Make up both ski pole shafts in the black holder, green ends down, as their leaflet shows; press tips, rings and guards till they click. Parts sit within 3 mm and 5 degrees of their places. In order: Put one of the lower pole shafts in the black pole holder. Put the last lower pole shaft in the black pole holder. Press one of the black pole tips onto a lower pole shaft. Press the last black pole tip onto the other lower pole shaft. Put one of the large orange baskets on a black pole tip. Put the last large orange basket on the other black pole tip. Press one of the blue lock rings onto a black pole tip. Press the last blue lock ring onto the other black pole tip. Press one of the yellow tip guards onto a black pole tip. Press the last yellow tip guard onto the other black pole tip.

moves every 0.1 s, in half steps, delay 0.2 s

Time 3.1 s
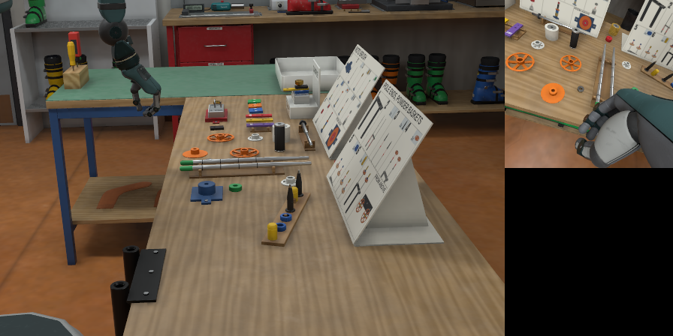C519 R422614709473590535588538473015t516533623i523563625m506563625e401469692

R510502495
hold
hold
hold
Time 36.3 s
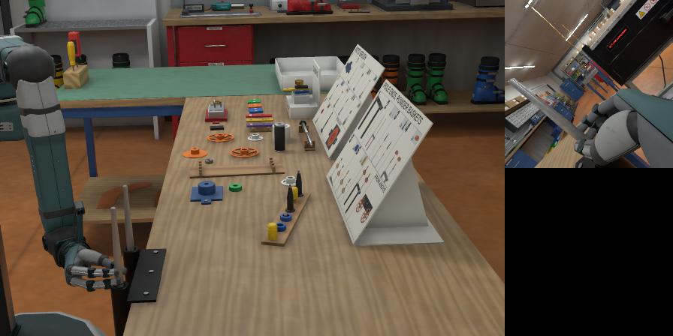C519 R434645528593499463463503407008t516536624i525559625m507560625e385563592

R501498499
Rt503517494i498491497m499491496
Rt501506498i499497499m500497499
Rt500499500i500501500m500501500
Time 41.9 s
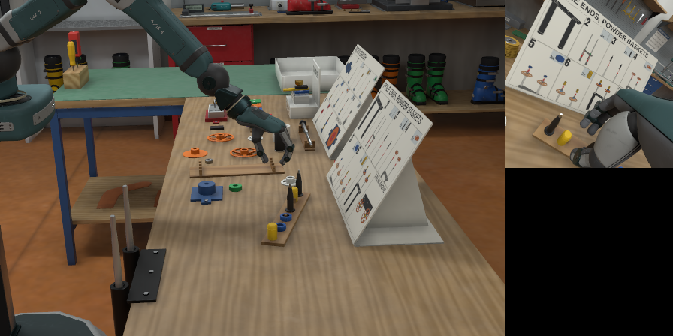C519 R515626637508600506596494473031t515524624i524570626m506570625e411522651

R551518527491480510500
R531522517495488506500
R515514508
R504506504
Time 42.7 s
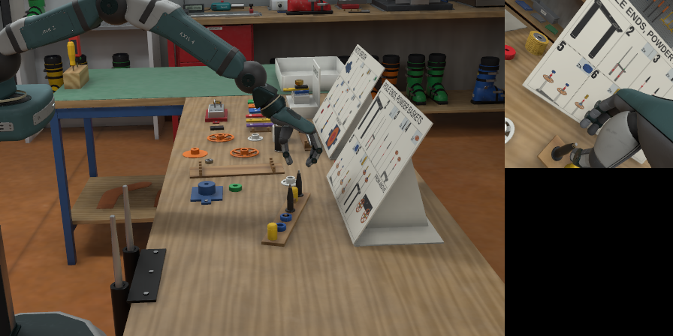C519 R525630643500600500599500486031t515524624i524570626m506570625e419536654

R497556497
R500558497
R499548499
R499534499
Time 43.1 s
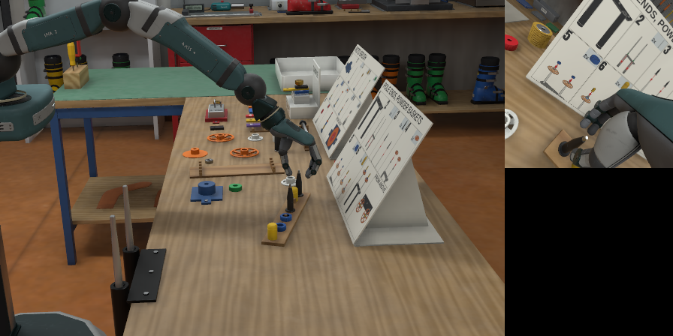C519 R524641642500600500599500486031t515524624i524570626m506570625e421542653

R500516500
R500506500
hold
hold
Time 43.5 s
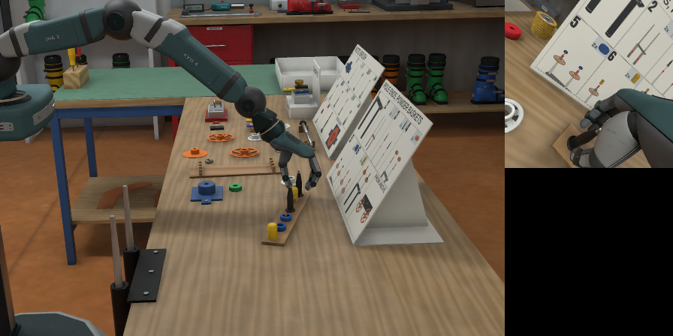C519 R524645642500600500599500486031t515524624i524570626m506570625e422545653

Rt500504500i500494500m500495500
hold
Ri500494500
Rt500503500i500494500m500495500
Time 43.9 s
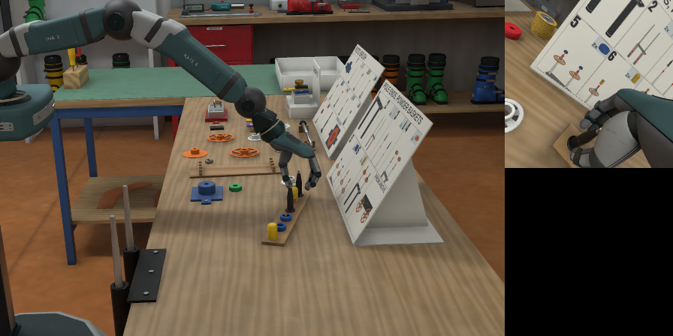C519 R524645642500600500599500486025t515526624i524566626m506567625e422545653

Rt500503500i500494500m500495500
Ri500494499m500495500
Rt500503500i500494499m500495500
Rt500503500i500495500m500495500
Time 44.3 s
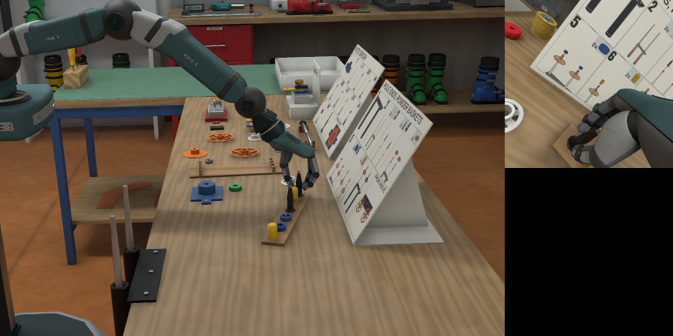C519 R524645642500600500599500486015t515530624i524558625m506561625e422545653

Rt500504500i500496500m500495500
Rt500504500i500499500m500495500
Rt500499500i499501500m500495500
Rt500503499i499497499m500499499
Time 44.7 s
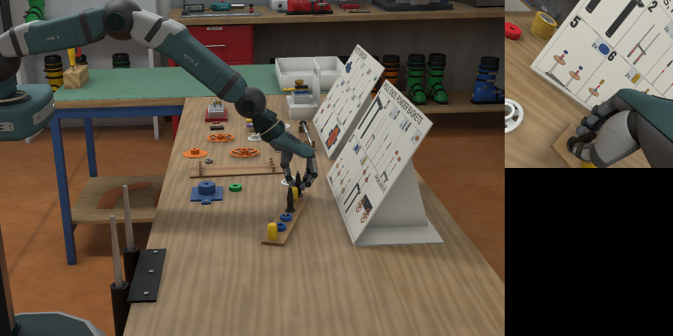C519 R524645642500600500599500486009t515532624i524556626m506556626e422545653

Rt500507498i499495499m500498498
Rt500508498
R500498500t500508498m500497499
R500482500
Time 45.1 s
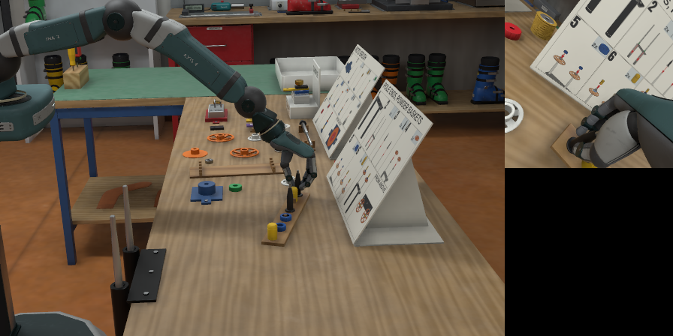C519 R524645642500600500599500486008t515532624i524555626m507556625e422545653

R499462499
R490440491500502500500t501507498m499496498
R478426480500504500500
R456430463500506500500
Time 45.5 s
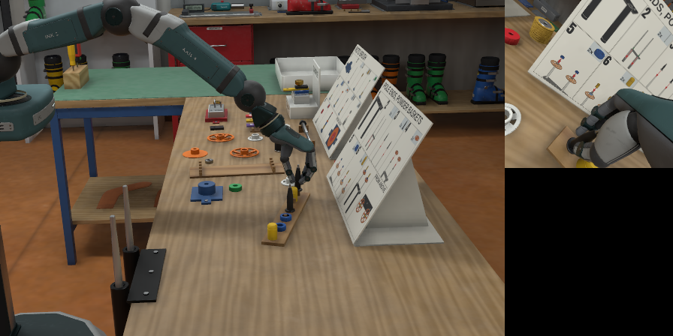C519 R523636641500600500599500485007t515533624i524555626m506555625e420539653

R438442447500510500500t501508498i499495498
R429452438500512500500t501509498m500496498
R424460434500512503500t501510497i498494498m500495498
R421468432500514503500
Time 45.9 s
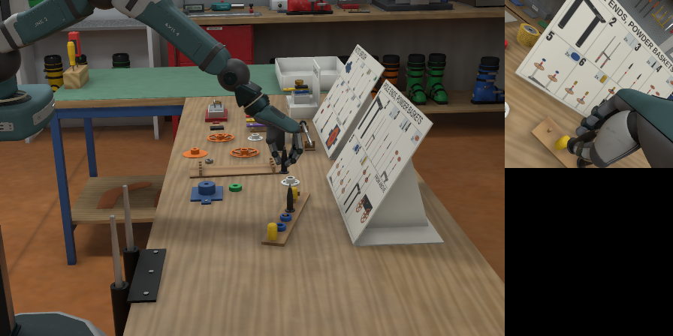C519 R512625631501600500598499479007t515533624i524554625m506555625e411522649

R420472430500516503500
R418474429500516500500
R418476429499516501500
R418478429500516503500
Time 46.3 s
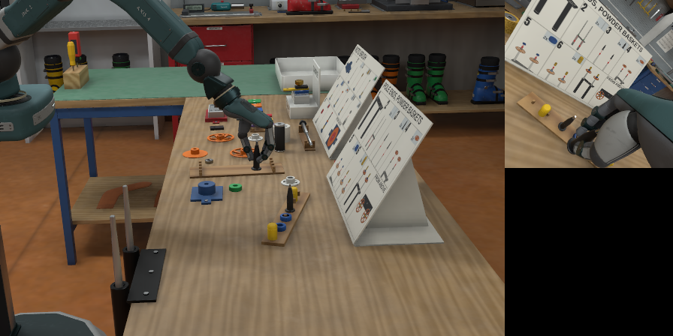C519 R492618615501600500594499466006t515533624i524554626m506555625e400511644

R420478428500518503500
R420476428500518500500
R420476428499518501500
R418476429500518503500
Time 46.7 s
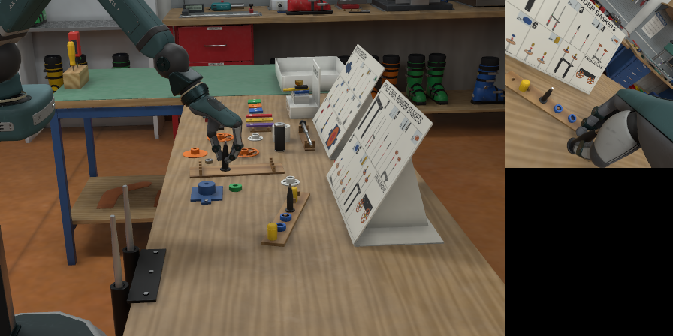C519 R477613602501600500590499456006t515533624i524554626m506555625e390503641

R418476429500520503500
R417476428500520500500
R417476428500520500500
R418476426499520501500
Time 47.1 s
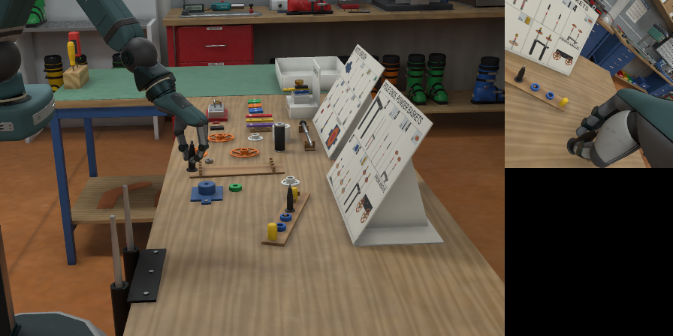C519 R461608588501600500582499443006t515533624i524554626m506555625e380497638

R418476426499520501500
R418478429501522501500
R421478432501522501500
R436482445499516501500
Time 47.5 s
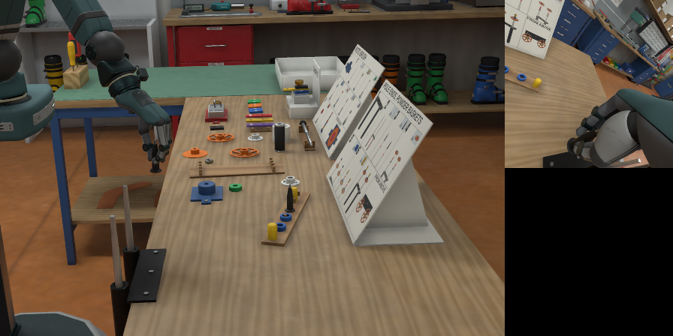C519 R444603573500600500573500431006t515533624i524554626m506555625e371494636

R456488463499510501500
R476494479t501508498i499495498m500496498
Rt501506498i499496498m500497498
hold
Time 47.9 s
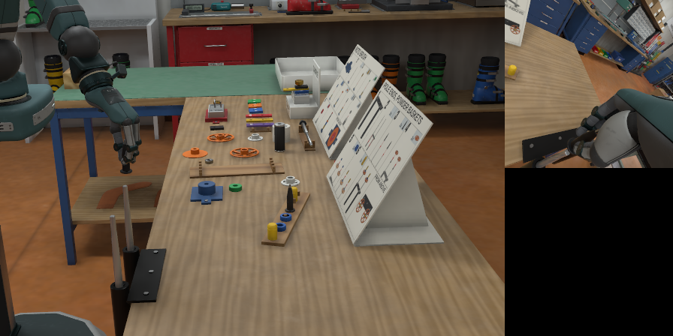C519 R434600565500600500566500425006t515533624i524554626m506555625e367492635

hold
R499510499501504499500
R499520499501506496500
R499526499501506496500
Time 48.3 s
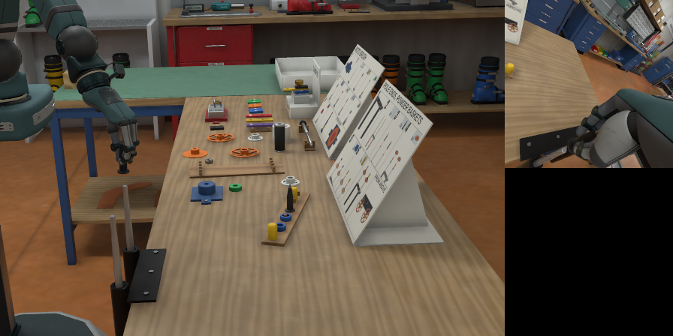C519 R434601564500600500566500425007t516533624i524554625m506555625e367493635

R499526499501506496500
R499526499
R499524499
R499520501
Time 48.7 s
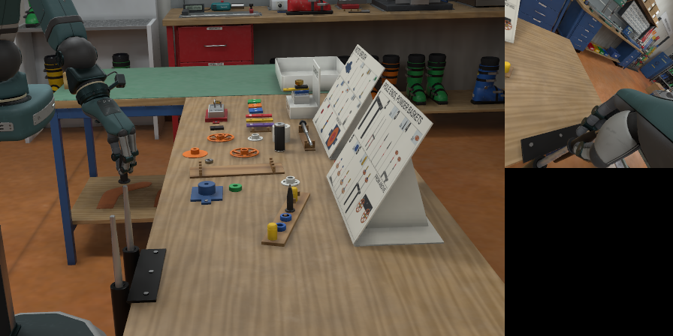C519 R434607564503600501563499422007t516533624i524554625m506555625e369494632

R500518500
R500510500
hold
Rt500508498
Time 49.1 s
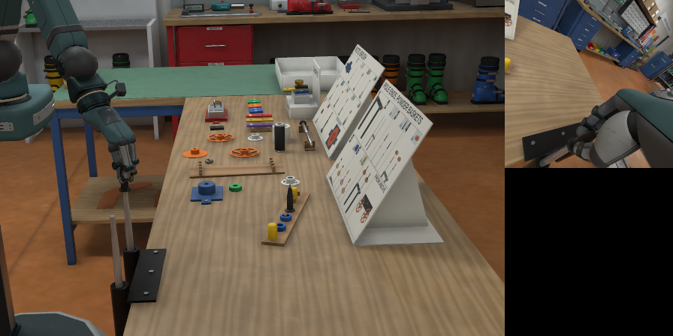C519 R434610564503600501563499422007t516533624i524554625m506555625e370496631

Rt500509498i499495499
R500504500t500510498m500496499
R500512500
R500520500
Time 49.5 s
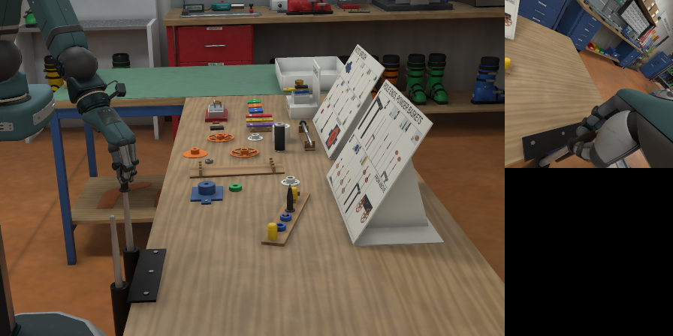C519 R433610564503600501563498422007t515533624i524554626m506555625e370496631

R500526500t501510497
R499526501
R499530501
R499534501
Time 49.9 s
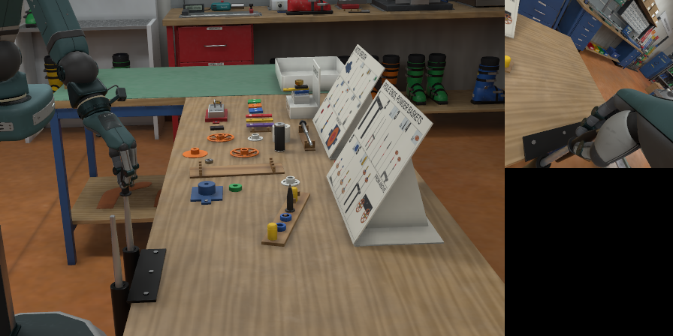C519 R434613564504600500563498422007t515533624i524554626m507555625e371497629

R500532503
R499530501
R499526501
R499516501
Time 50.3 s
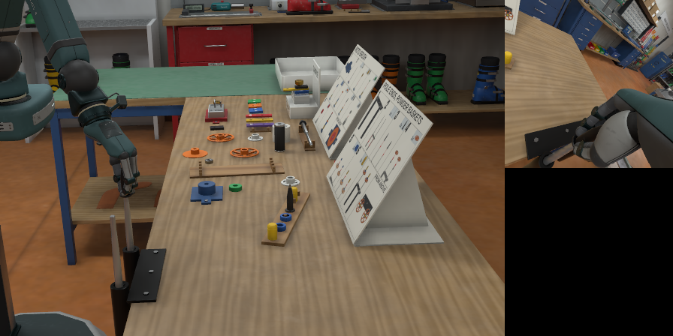C519 R434617564504600500563498422006t515533624i524554626m507554625e373499627

R500504503
R500490503
R500480500
R500472500t501509498i499495498m499497499
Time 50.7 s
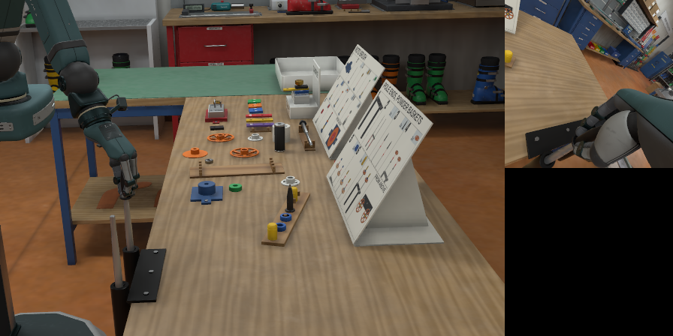C519 R434617564503600501563499422007t515533624i524554626m507555625e373498627

R500480500t501507498m500498499
hold
Ri499496498m500498499
hold
